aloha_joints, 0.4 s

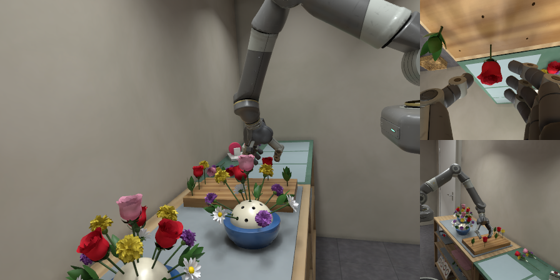R joints -5 49 -29 106 -37 34 16, 526 -322 149, -12 -56 -82, 97 -26 4, 60, tips 0 -42 176, 30 40 178, 0 40 178, -30 40 178. Torso joints 864. Base. Camera 321 837 426, 35 -92 -16, -94 -34 -9
[-0.086, 0.851, -0.510, 1.857, -0.641, 0.599, 0.286, 0.39, 0.000, -0.042, 0.176, 0.030, 0.040, 0.178, 0.000, 0.040, 0.178, -0.030, 0.040, 0.178, 0.864, 0.000, 0.000, 0.000]

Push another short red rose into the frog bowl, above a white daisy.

[-0.085, 0.873, -0.508, 1.853, -0.636, 0.579, 0.302, 0.31, 0.000, -0.036, 0.176, 0.030, 0.033, 0.178, 0.000, 0.033, 0.178, -0.030, 0.033, 0.178, 0.864, 0.000, 0.000, 0.000]
